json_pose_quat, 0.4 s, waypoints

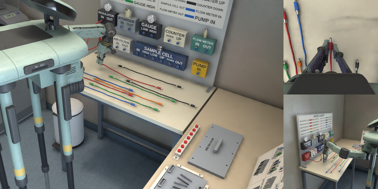R 646 294 59, -6 28 -96, 97 22 0, 11. Base. Camera -470 -1130 984, 62 57 -54, 71 -70 8
{"arm": {"position": [0.646, 0.294, 0.059], "rotation": [0.111, -0.616, -0.775, -0.090], "gripper": 0.011}, "base": [0.000, 0.000, 0.000]}

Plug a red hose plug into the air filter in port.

{"arm": {"position": [0.620, 0.328, 0.099], "rotation": [0.088, -0.787, -0.601, -0.113], "gripper": 0.000}}
